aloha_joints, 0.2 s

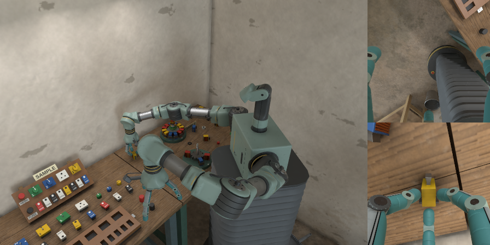R joints 82 37 -94 38 -116 95 160, 626 -442 48, 0 0 -100, 99 -15 0, 29, tips 0 -22 147, 19 11 147, -20 11 146. L joints 128 42 -105 88 -107 126 -59, 490 262 380, 0 0 -100, 50 -86 0, 142, tips 0 82 147, 71 -41 147, -71 -41 147. Torso joints 374. Base. Camera 467 959 1159, -10 -83 -55, -99 13 -2
[2.229, 0.727, -1.835, 1.541, -1.871, 2.205, -1.026, 1.00, 0.000, 0.082, 0.147, 0.071, -0.041, 0.147, -0.071, -0.041, 0.147, 1.438, 0.652, -1.638, 0.666, -2.027, 1.665, 2.801, 0.20, 0.000, -0.022, 0.147, 0.019, 0.011, 0.147, -0.020, 0.011, 0.146, 0.374, 0.000, 0.000, 0.000]

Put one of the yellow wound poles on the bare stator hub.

[2.230, 0.727, -1.835, 1.542, -1.871, 2.205, -1.025, 1.00, 0.000, 0.082, 0.147, 0.071, -0.041, 0.147, -0.071, -0.041, 0.147, 1.431, 0.660, -1.632, 0.686, -2.029, 1.646, 2.813, 0.14, 0.000, -0.017, 0.147, 0.015, 0.008, 0.147, -0.016, 0.009, 0.147, 0.374, 0.000, 0.000, 0.000]
